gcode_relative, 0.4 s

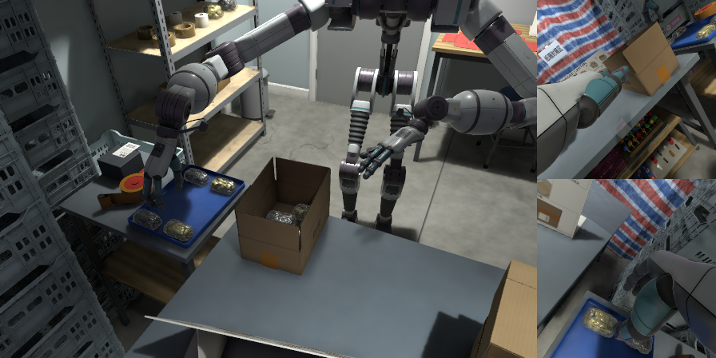R 909 -544 166, 0 0 -100, 98 -20 0, 65, tips 21 15 153, 30 100 155, 6 101 155. L 590 50 100, 32 -15 -94, -78 52 -35, 35, tips 72 -128 92, 38 -177 120, 6 -189 126. Base. Camera 1673 34 913, -74 -26 -62, -29 96 -5

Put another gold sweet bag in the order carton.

T1 G91 G1 X-1.6 Y0.6 Z-82.0 A0.0 B-0.1 C-0.9 S61.2
T1 M100 (thumb) 0.1 -0.4 0.0
T1 M100 (index) 0.0 -1.2 0.0
T1 M100 (middle) 0.0 -1.4 0.0
T2 G91 G1 X0.0 Y0.0 Z0.0 A0.0 B0.0 C0.0 S34.7
